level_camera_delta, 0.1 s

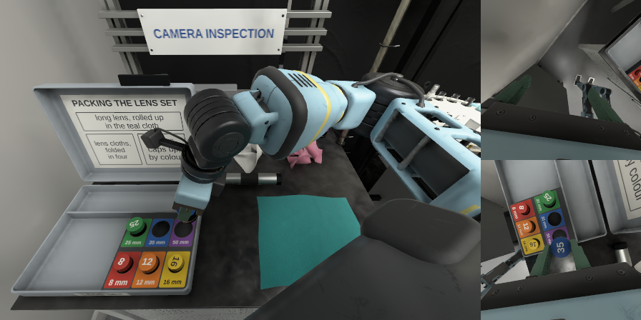R -106 344 216, -37 93 2, 6 1 100, 37. L -545 184 -83, 0 100 0, 87 0 50, 110. Base. Head -30 45. Camera 466, 0 71 71, 100 0 0

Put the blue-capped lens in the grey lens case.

R456503496500500501495 L500500500500500500500 B500500500
